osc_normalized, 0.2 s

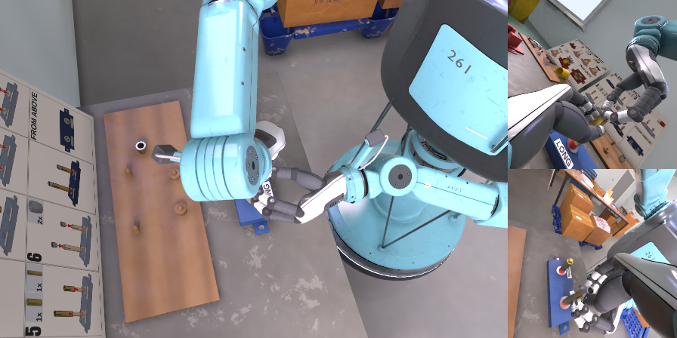R 505 -139 128, 0 0 -100, -96 -26 0, 10, tips 15 34 124, 24 59 125, 6 59 125. L 502 -133 92, 43 -90 0, -90 -43 0, 14, tips 15 -32 125, 21 -61 125, 4 -61 126. Base. Camera 722 67 720, -32 -32 -89, -74 68 3

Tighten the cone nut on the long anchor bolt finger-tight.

[0.005, -0.001, -0.004, -0.007, 0.003, -0.554, 1.00, 0.000, 0.008, 0.003, 0.001, -0.007, 0.003, 0.000, -0.011, 0.002, 0.000, 0.000, 0.000, 0.000, 0.000, 0.000, 1.00, 0.006, -0.053, -0.018, 0.000, 0.035, -0.013, 0.000, 0.010, -0.011, 0.000, 0.000, 0.000]
